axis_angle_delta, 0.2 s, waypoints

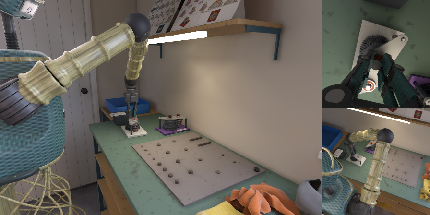R 601 228 121, 0 1 -100, 100 -3 0, 18. Base. Camera 236 -998 499, 42 87 -26, 90 -43 0

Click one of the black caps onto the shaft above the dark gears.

position: 0.0 0.0 -0.2; rotation: -0.11 -0.97 0.23 0.4; gripper: 0.0
base: 0.0 0.0 0.0
